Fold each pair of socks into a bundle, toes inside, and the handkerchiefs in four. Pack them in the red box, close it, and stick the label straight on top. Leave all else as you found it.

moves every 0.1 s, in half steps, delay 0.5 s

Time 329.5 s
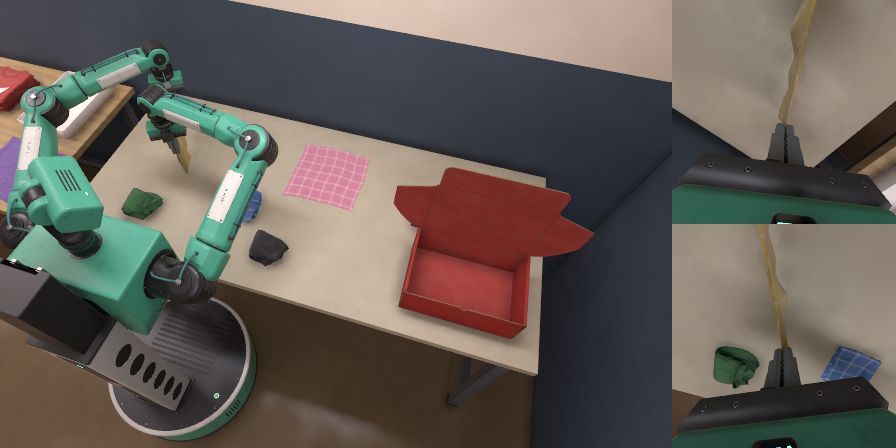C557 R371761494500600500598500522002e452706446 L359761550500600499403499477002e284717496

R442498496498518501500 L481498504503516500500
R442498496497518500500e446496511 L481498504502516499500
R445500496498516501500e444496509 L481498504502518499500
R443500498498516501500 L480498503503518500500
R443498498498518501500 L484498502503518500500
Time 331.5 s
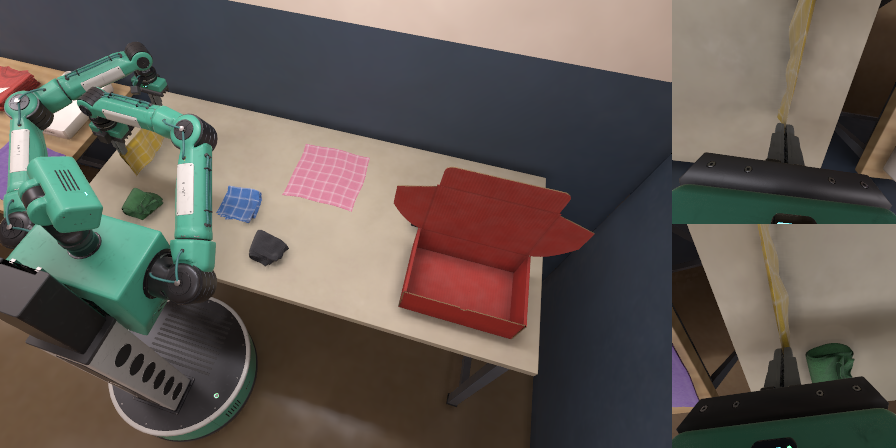C557 R325766497497600502595504469002e409705454 L343766552496600500405496530002e271720495

R536530481504498515500 L540530490507500512500
R536532481504498515500 L540532490507500512500
R537532482501500514500 L542532489507500512500
R536532481501500514500 L542528489508500514500
R534530482504498515500 L539528488508500514500
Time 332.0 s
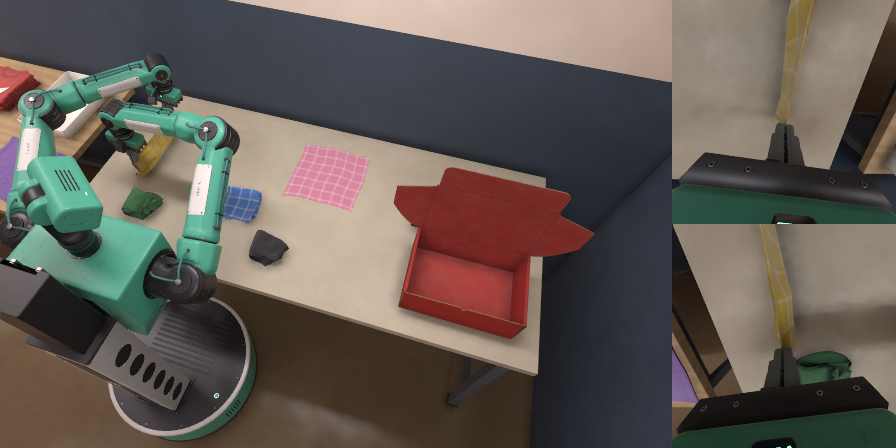C557 R334773494486599505594515470002e424707455 L351773549485599503406485530002e280720497

R534528482504498515500 L539528488507500512500
R534528482502498513500e558526484 L537528490507500512500e559510498
R534528482502498513500 L537526490507500512500e559508496
R534528482504500515500 L537524490508500511500
R534526485504500515500 L537526490507500512500
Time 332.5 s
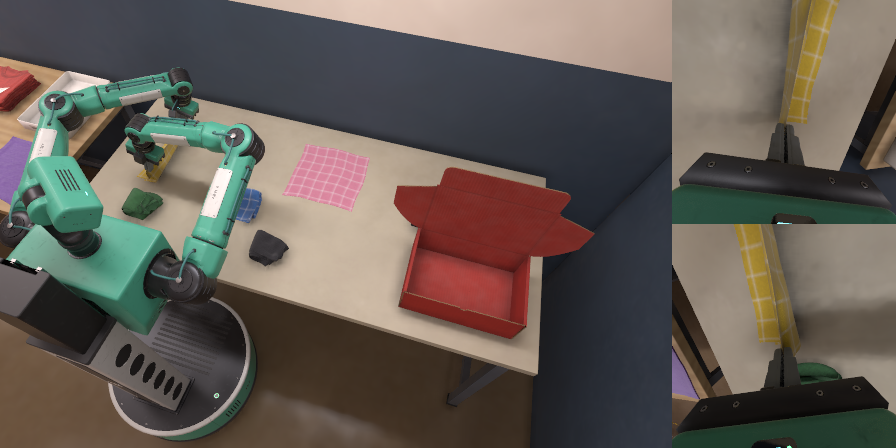C557 R344782491474596509591528471002e441712453 L361781546472596507409472529002e293722498

R534528485502498513500 L537528490507502512500
R531526484502498513500 L536524491507502512500
R518516487 L522512493
R506504491
hold
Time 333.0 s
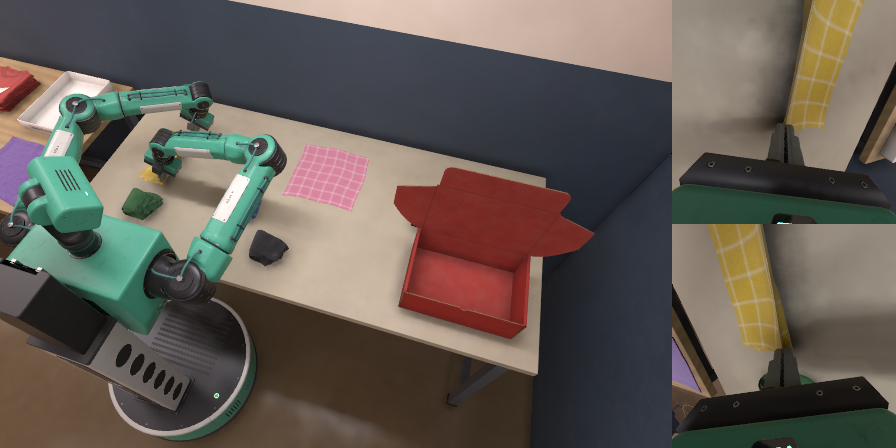C557 R353790488462591514587540472002e457718449 L370789543461592511413460528002e307725498

hold
hold
R498498494500498503510 L503500500502500499506
R498498494500498503506 L501498502
hold
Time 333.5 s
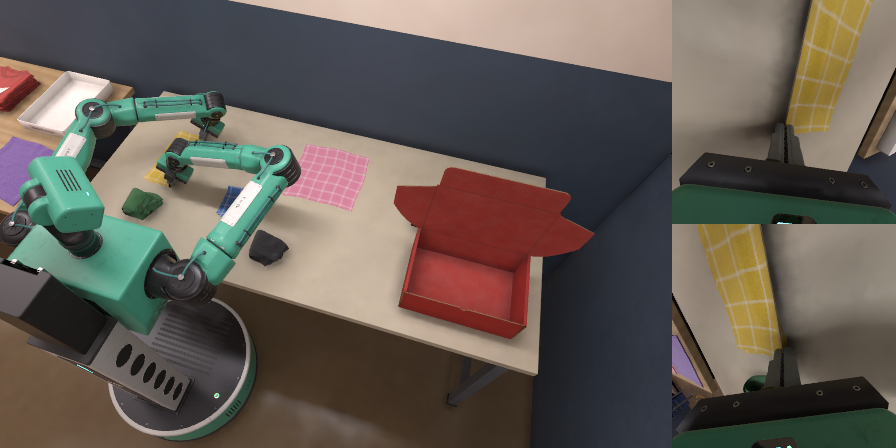C557 R358794487456588515584547473002e466724445 L376793541455588513416453527002e317728497

hold
R500498500500500500507 L500498497500500500507
R500496500 L500496497
R502496499500500500507 L502496496500500500506
R500494497 L502494496
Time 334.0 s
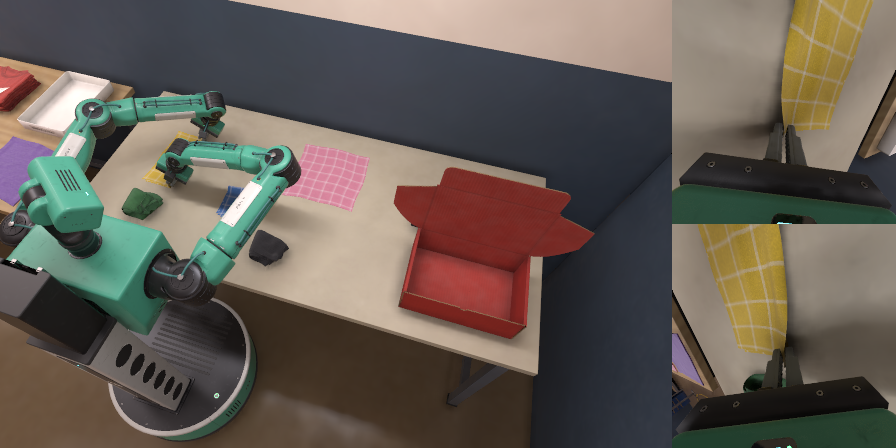C557 R358794486455588514584547474006e467725445 L376793542455588514416453527006e317728497

R505494496 L505494496
R517494492 L515494494
R527494490 L526494488
R532494489 L532492486
R529490488499500496509 L529488488500500497508
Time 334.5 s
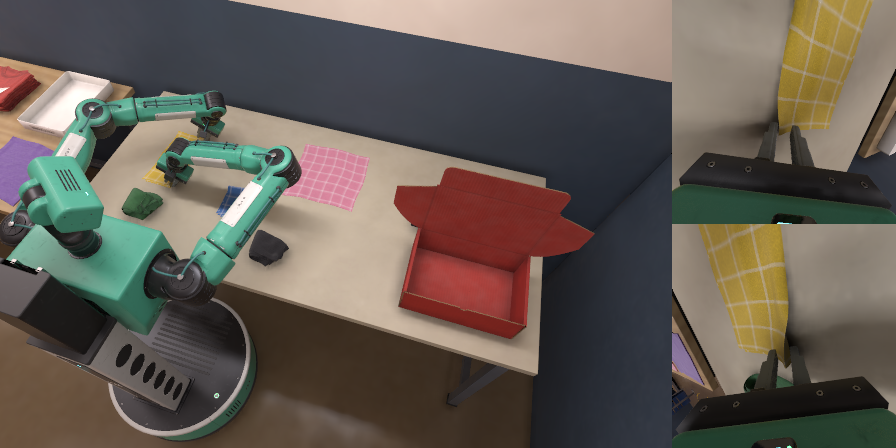C557 R358794486455588514584547474019e467725444 L376793542455588514416453527019e317728497

R512474493496500485500e486466501 L515474494496500485500e496488498
R494458499492500473511e452442516 L499458498494500475516
R484452502490500467500e435440524 L484448502492498469500
R488454501492496469504e440448520 L478452504490496470504
R503466498496484475500 L470466507492484476500
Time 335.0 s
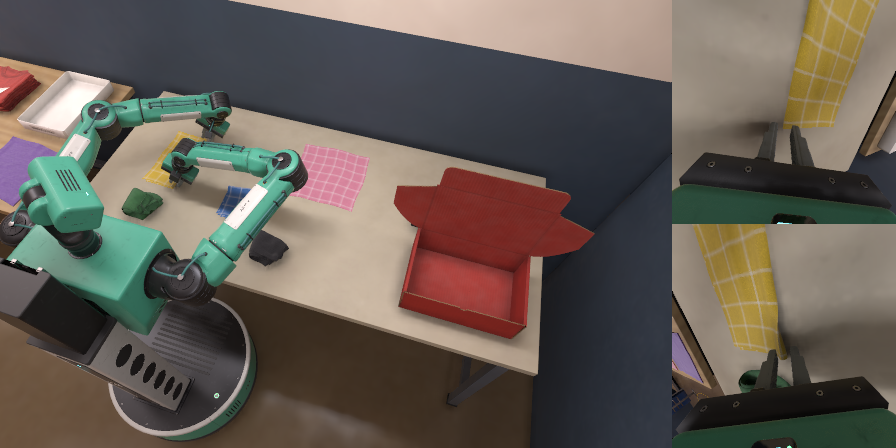C557 R364792484455588514584547474019e472725441 L383792540455588514416453527019e322729495

R516480495500472480504 L460482507496472481504
R523490498502468483500 L455488506497466482500
R523490500504466485504 L452490503498466484504
R521490504505466484500 L452490499499464486500
R520492507507466482504 L452490496499464486504
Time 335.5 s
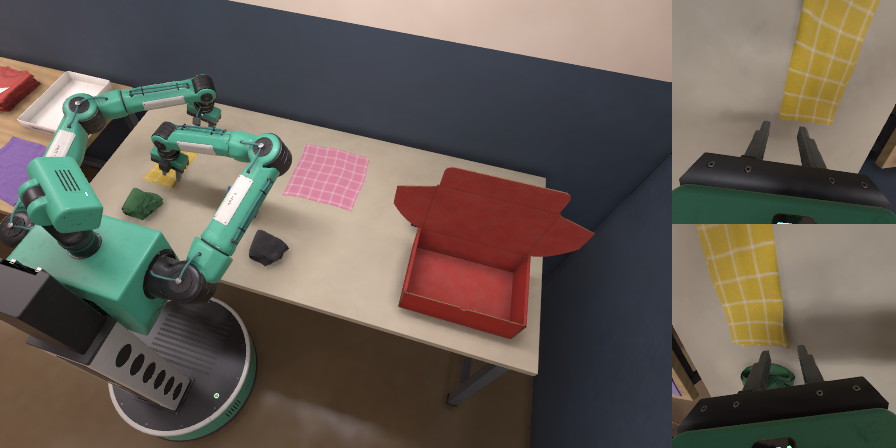C557 R364782484477597508593524473040e461712444 L381781540477597507407476527041e311724497

R521492512508466484500e488490501 L454490492501466484500e430500497
R521494514508466487504e494492499 L454492489502466486504e432498493
R518494517507466492500 L458494487501466492500e444498492
R516496521507466500504 L461496484500466497504
R515498524507466502500 L464496482500466500500
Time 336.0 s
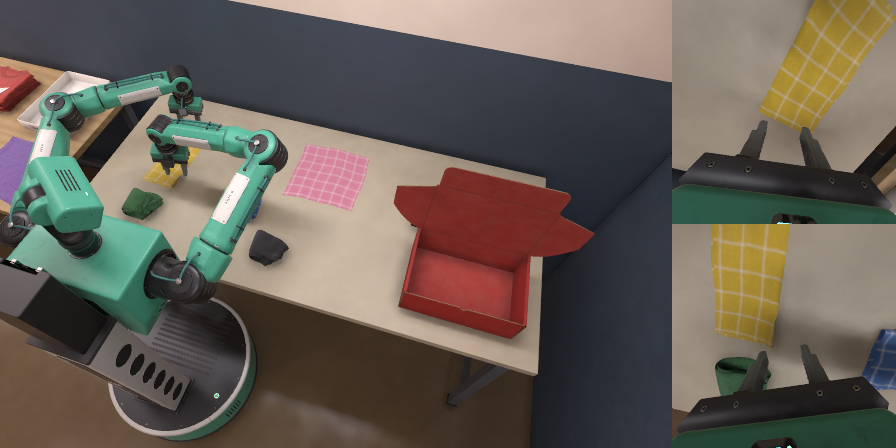C557 R370779485491599506600509504052e458709444 L368778542491600500400491496053e292724499

R514500525507466502500 L466498478500466500500
R508500527507466502500 L468500477500466500500
R504500529505466504500 L469500476498466501500
R503502530505466504500e505522506 L474502475498466501500
R500506530505466504500e499520508 L478504471500464503500
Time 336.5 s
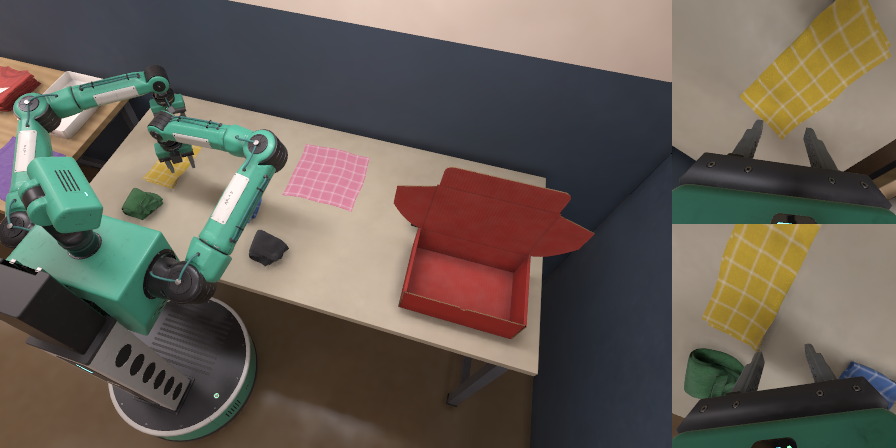C557 R375778490496599510593500536060e459708444 L357777539500600500407500464061e275723497

R496506531505466504500 L480506470501464502500
R491506532506466505500 L483508470500466500500e480498493
R488508534505466506500 L487508472500466500500e485496494
R485510534504466505500 L492508473500466500500e489498496
R483512530504466505500 L497510472498466501500e493500498
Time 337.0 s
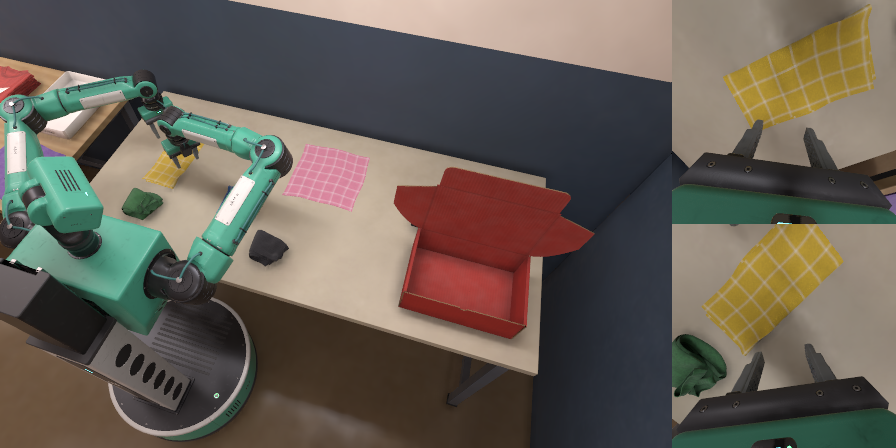C557 R376779499489599513577500564060e462714444 L348778533500600500423500436061e265723494

R476510528505466506500 L500510473498466501500
R473510528505466506500 L502510473500466500500
R475510524504470505500 L504510479500470500500
R484506512502482503500 L503506488500482500500
hold
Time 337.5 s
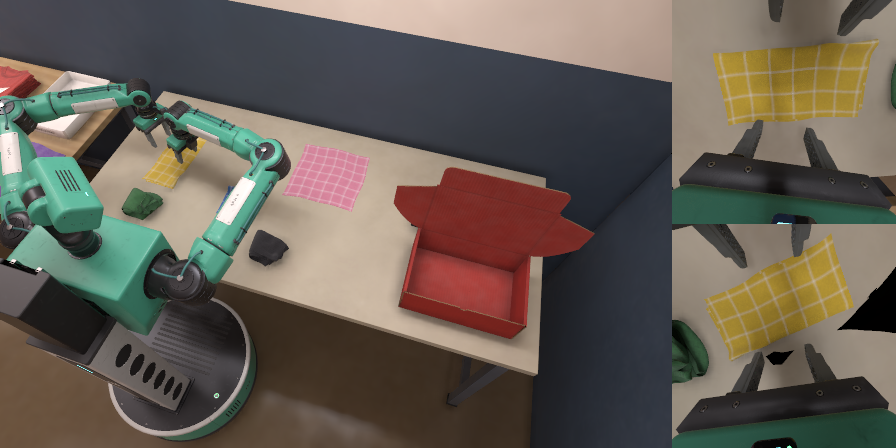C557 R373781508481598511552500585060e460722448 L345781526500600500448500415061e259722492

hold
hold
L500498497
hold
R503498498
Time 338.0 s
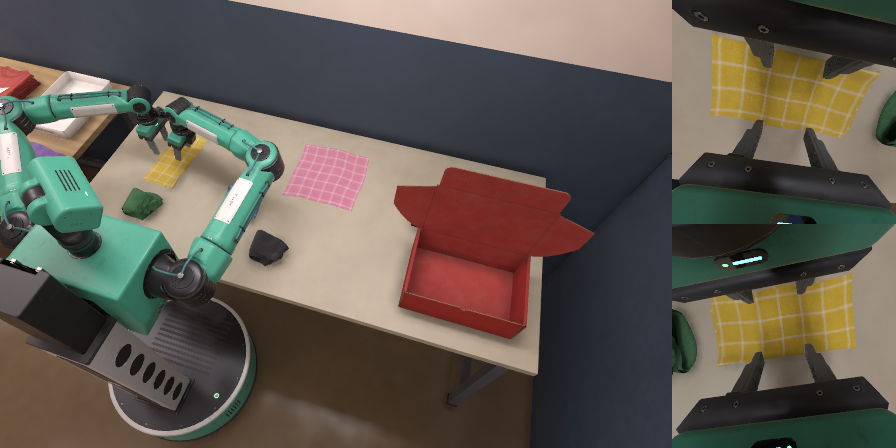C557 R367784514475597508530500595060e455729452 L345783521500600500470500405061e257722492

L503498498
R503498498
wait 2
R500504497 L500504497
R502536496 L499536498
R506564495500502500500e502530503 L496566501501502502500e504528509
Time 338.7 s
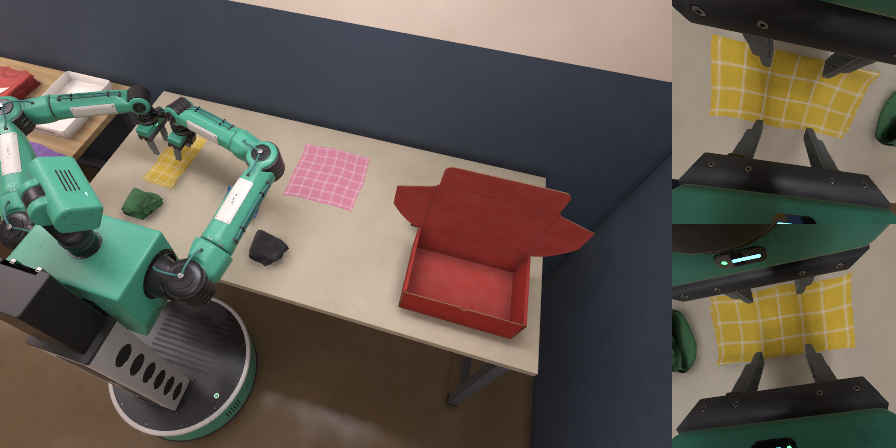C557 R368784514475596508530500595060e455729452 L345783521500600500470500405061e257722492

R505560496498504501500 L497562500500504500500e502524506
R503534498 L500534497
R500516497500500500500 L499516496
R502510496 L499510496
L500510497500500500497
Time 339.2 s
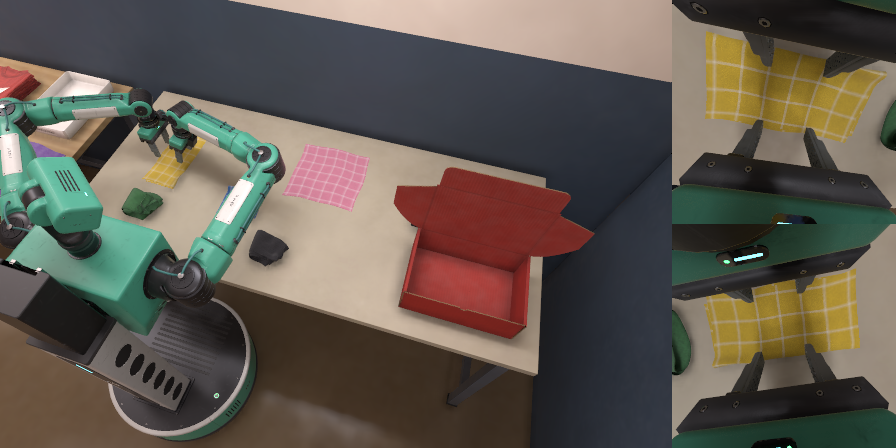C557 R368790513475597508530500595060e455730452 L345789521500600500470500405061e258724492

L500510497498500501490
L500510497498500501490
L499510498498500501509
hold
hold
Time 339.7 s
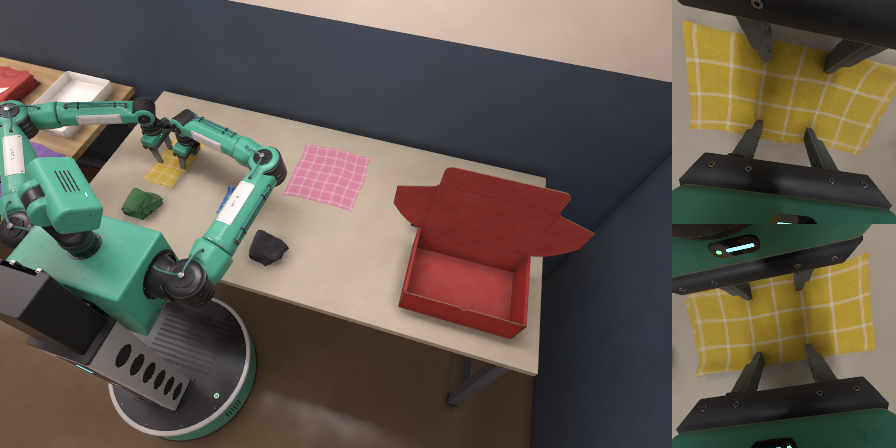C557 R368796513475596509532499595060e456734453 L345795521500600501468501405061e257727493

hold
R500510497
R500510497497500500495 L500510497500498500496
R501510494 L499510496
R500510493497500500495 L498510494497500500494
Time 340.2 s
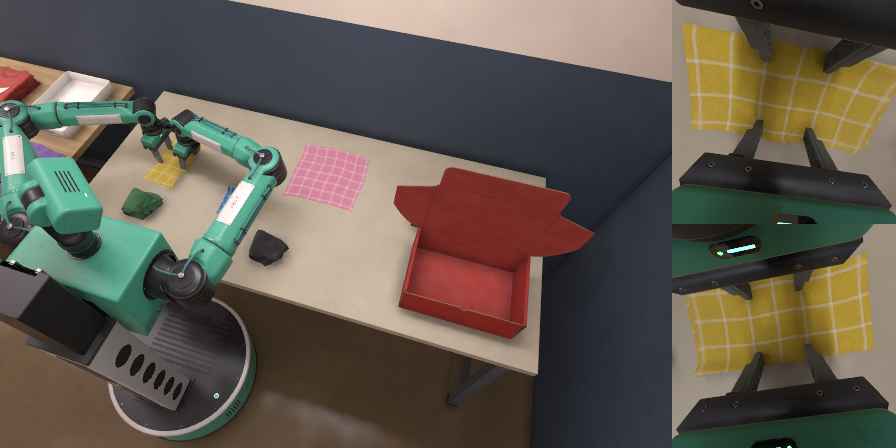C557 R368796514475596509532499595060e456734453 L345795521500600501468501405060e258727493

R498510491 L498510491
R497510490497500500494 L498510491500500500495
R499510488 L497510490
R499510488497500500495 L496510491497500500495
L496510491
R498510491497500500494 L498510491498500501494
R497510490 L498510491
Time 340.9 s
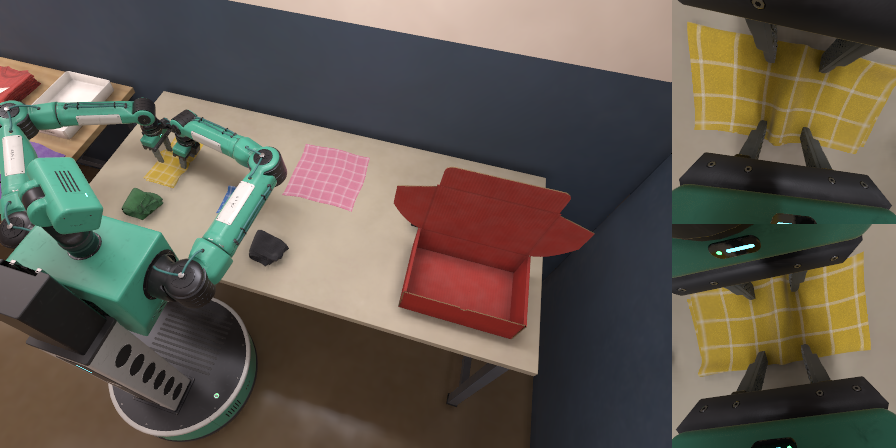C557 R368796513475596509532499595050e456734453 L345795521500600501468501405050e257727493

R498512491498500501495 L497510490498500501495
R498512491 L497510490
R499512488497498500494 L497512490499500498495
R499512488
R497512490497500500495 L496512491498500501495
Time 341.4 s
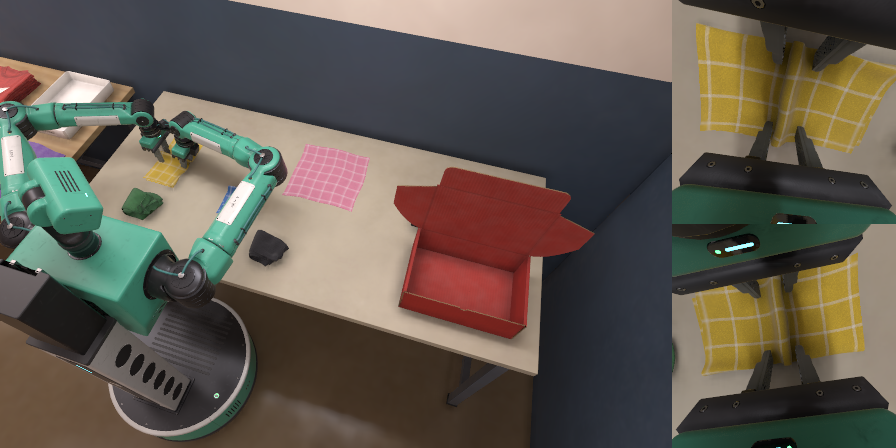C557 R368796511476597509532499595034e456734452 L344795519500600501468501405034e256727492

R498512491 L497512490
R498512491497500500494 L497512490498500501494
R497512490 L497512490
R498512491498500501496 L497512492498500501495
R498512491 L496512491
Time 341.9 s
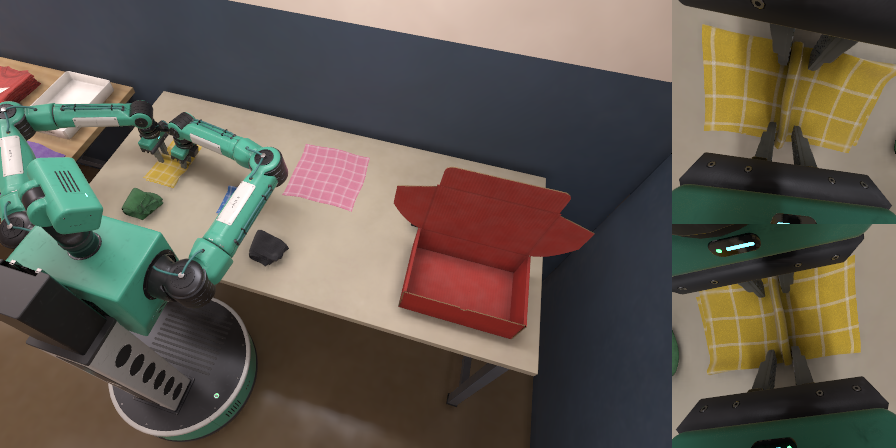C557 R367796510475596509531499595023e457734452 L344795518501600501468502405024e255727492

R497512490499500498495 L496512491497500500494
R499512488 L496512491497500500494
R498512491 L496512491498500501495
R500512493 L497512492498500501495
hold
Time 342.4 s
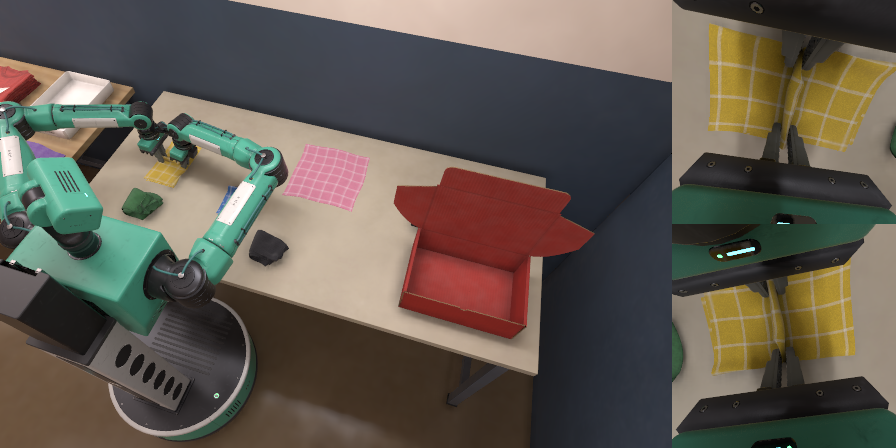C557 R367796509475596509532500595008e457734452 L343796516500600501468501405011e255727492

hold
R502510496 L496510495
R501508494 L496508495
R499506496 L498506497
R500504497 L499504496
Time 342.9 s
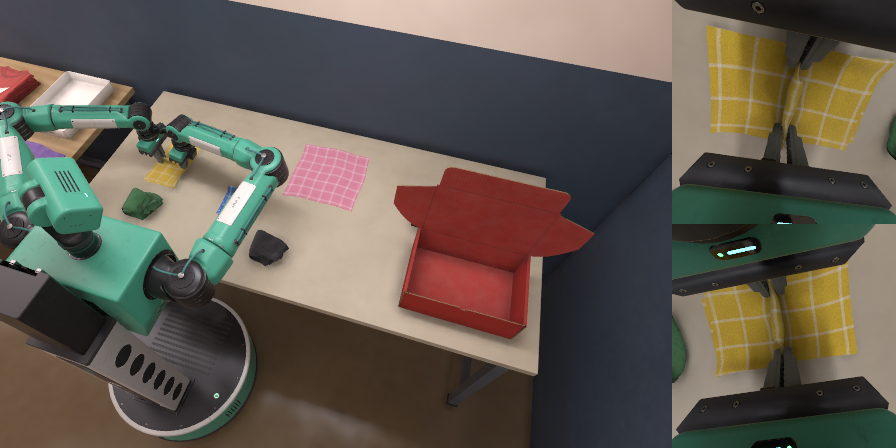C557 R366796507475596509532499595003e457734452 L343795515500600501468501405009e254727491

R500502497 L499502496
R500500497 L498500497
L498500497
R500498497
L500500497
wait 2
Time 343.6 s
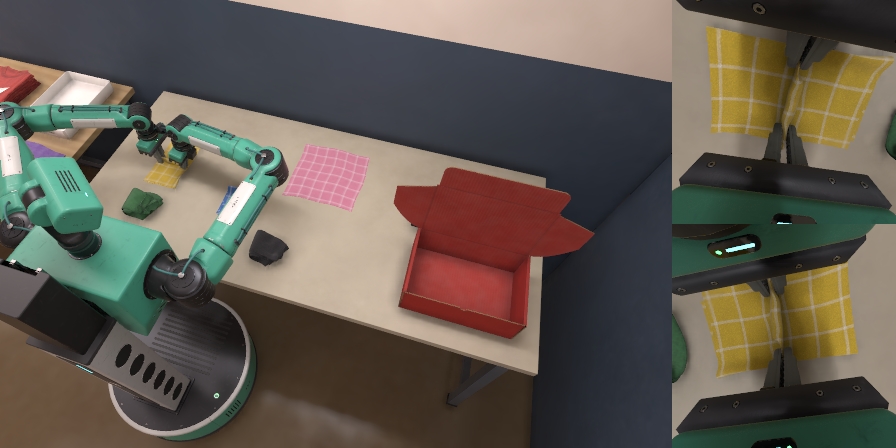C557 R366796507475597509532500595003e457734452 L343795515501600501468501405008e254727491

R503492498e502496499 L500494497
R503484498e499488498 L500488497
R502482496 L500484497
R500482497 L500482497
R502482499 L502480499e504486499
R502484499 L502482499
R502484496 L500482497
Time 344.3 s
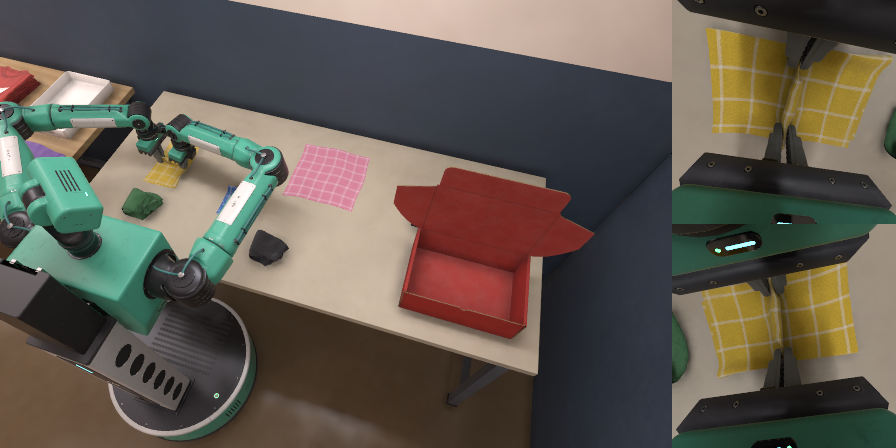C557 R366796507475597508532500595003e457733452 L343795515500600500468500405003e254727491

R500484497 L499484498
R502488499
hold
L500498497
hold
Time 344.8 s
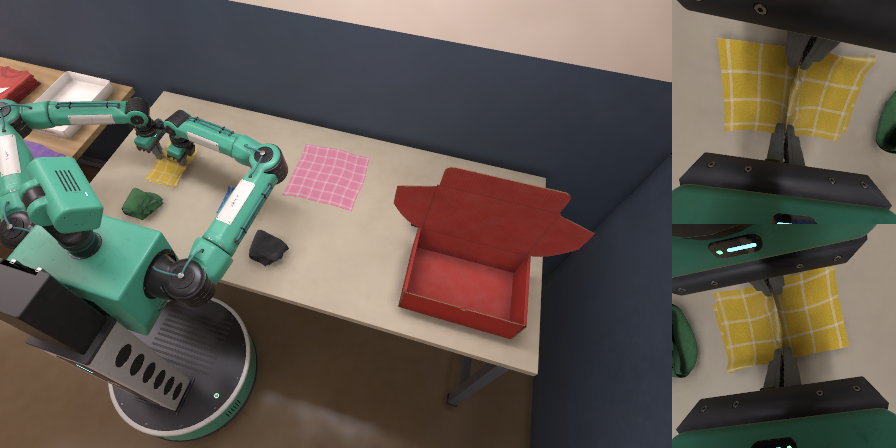C557 R366791507476597508532500595003e457730451 L343790515500600500468500405003e254724491

R502494496 L500492497
R502470496 L502470496500498500500
R504444495499498496500 L502444496499498498500
R506436491 L502434493
R504440489499498496500e492464496 L504438492500500497500e501476494
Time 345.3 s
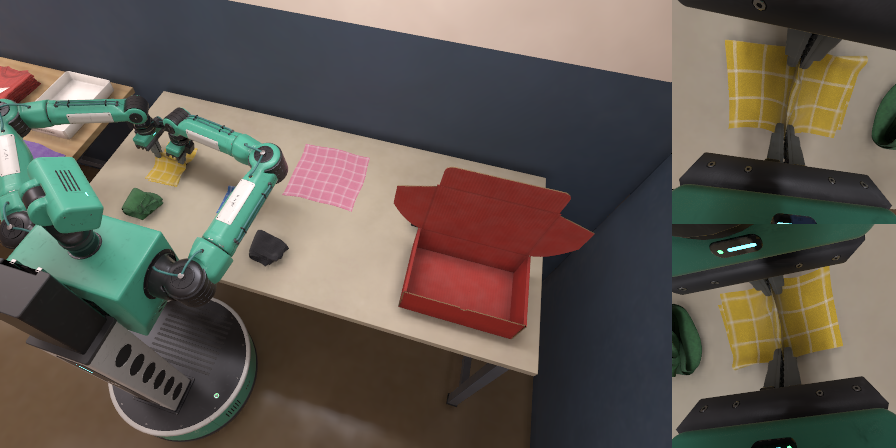C557 R366789507475597508532500595003e457729451 L343788515500600500468500405003e254724490

R507444490498498494500 L507446490499498496500e501478494
R509450488 L506450488e502484496
R509460486499500496500 L506458485499498498500e505486496
R510464483499500496500 L510464483498500497500e505484496
R514470472498498494500 L512470473e504490499
